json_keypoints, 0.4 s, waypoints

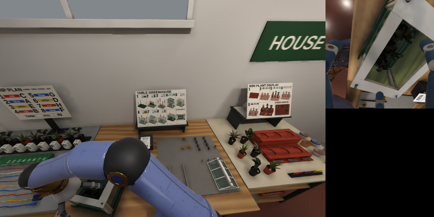R 237 497 200, 10 -3 -99, 96 -26 10, 142, tips 0 -78 147, 70 40 147, -69 40 147. Base. Camera 27 143 806, 81 -8 -58, -9 -100 0
{"arm": {"points": [225.7, 500.8, 319.5, 159.7, 518.4, 191.8, 315.3, 475.8, 208.4], "thumb": [0.0, -77.9, 147.4], "index": [69.5, 40.5, 147.1], "middle": [-69.1, 39.9, 147.3]}, "base": [0.0, 0.0, 0.000]}

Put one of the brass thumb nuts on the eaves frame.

{"arm": {"points": [228.3, 496.3, 330.2, 166.9, 512.7, 203.0, 313.2, 472.6, 218.6], "thumb": [0.0, -69.4, 146.4], "index": [63.3, 36.7, 146.6], "middle": [-63.5, 36.4, 146.8]}, "base": [0.0, -0.2, 0.000]}
